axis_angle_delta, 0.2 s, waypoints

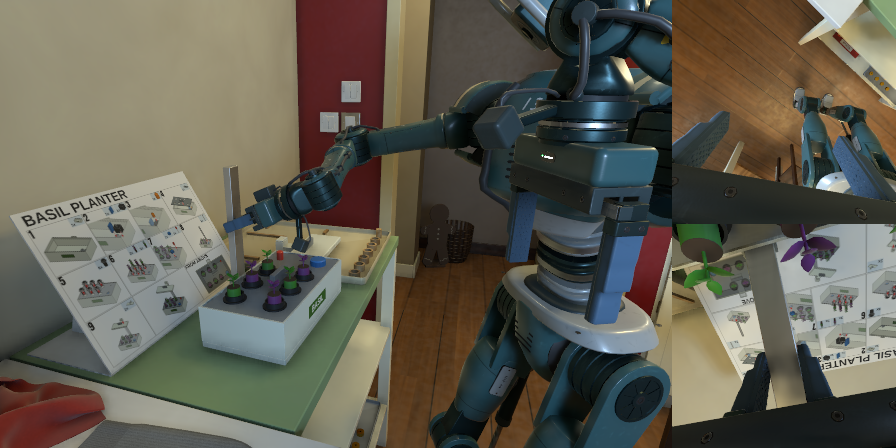R 596 -176 196, 82 -41 -41, 45 89 1, 29. L 253 329 293, 0 -1 -100, 0 -100 1, 110. Base. Camera 490 643 447, -12 -95 -30, -99 12 0

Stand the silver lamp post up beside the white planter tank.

right position: 0.0 0.0 -0.1; rotation: 0.44 0.89 0.10 0.4; gripper: 4.4
left position: -0.1 -0.1 0.0; rotation: 0.99 -0.12 0.03 0.6
base: 0.0 0.0 0.0
